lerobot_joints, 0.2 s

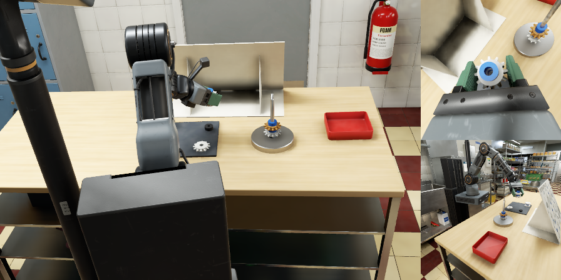R joints 3 28 110 -87 43 -54, 571 -157 999, 42 -71 -57, -86 -51 -1, 55. Torso joints 509. Base. Camera -736 -67 1747, 82 -5 -57, -11 -99 -8
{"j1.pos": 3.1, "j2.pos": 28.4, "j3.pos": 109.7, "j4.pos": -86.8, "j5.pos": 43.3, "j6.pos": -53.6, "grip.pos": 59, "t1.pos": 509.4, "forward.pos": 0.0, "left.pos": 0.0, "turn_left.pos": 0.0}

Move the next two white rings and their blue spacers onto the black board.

{"j1.pos": -0.2, "j2.pos": 32.0, "j3.pos": 108.7, "j4.pos": -88.5, "j5.pos": 44.2, "j6.pos": -49.9, "grip.pos": 49, "t1.pos": 509.4, "forward.pos": 0.0, "left.pos": 0.0, "turn_left.pos": 0.0}
